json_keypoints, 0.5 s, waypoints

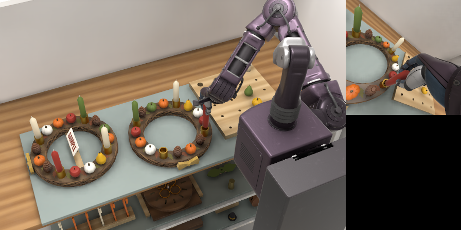R 394 17 1029, 0 0 -100, 98 -17 0, 14, tips 13 26 104, 19 53 105, 5 53 105, -9 36 47, -18 35 43. Base. Camera -514 516 2074, 64 -27 -72, -40 -92 -1
{"arm": {"points": [394.0, 16.9, 1149.2, 377.1, 20.2, 1029.2, 411.0, 14.2, 1029.2], "thumb": [12.9, 25.9, 104.1], "index": [19.5, 52.9, 105.0], "middle": [5.3, 52.9, 105.1], "ring": [-8.6, 35.8, 46.9], "little": [-18.3, 35.3, 42.7]}, "base": [0.0, 0.0, 0.000]}

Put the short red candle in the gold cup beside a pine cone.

{"arm": {"points": [396.9, 18.2, 1135.9, 387.2, 19.7, 1015.9, 407.4, 16.3, 1015.9], "thumb": [14.2, 37.3, 101.0], "index": [18.7, 47.7, 103.9], "middle": [4.9, 47.2, 102.8], "ring": [-8.9, 35.1, 47.5], "little": [-18.0, 35.3, 42.7]}, "base": [0.1, -0.3, 0.000]}
